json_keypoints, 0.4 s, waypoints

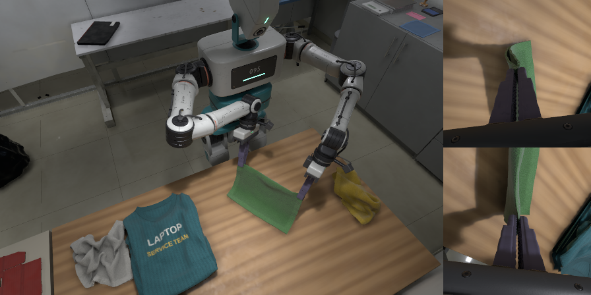R 346 -156 957, 29 -27 -92, 42 -83 38, 4. L 579 -29 959, 14 -35 -92, 45 -81 38, 4. Base. Camera 870 -481 1835, -57 26 -78, 44 90 -3
{"right": {"points": [311.1, -123.7, 1067.5, 341.2, -146.3, 952.8, 351.3, -166.4, 962.1]}, "left": {"points": [561.6, 13.2, 1069.6, 584.1, -39.2, 963.3, 573.2, -19.6, 954.1]}, "base": [0.0, 0.0, 0.000]}

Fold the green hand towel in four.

{"right": {"points": [289.5, -85.6, 1023.1, 318.6, -104.9, 907.9, 327.1, -121.7, 914.6]}, "left": {"points": [541.3, 52.6, 1024.5, 560.1, 5.2, 915.5, 551.0, 21.6, 908.6]}}
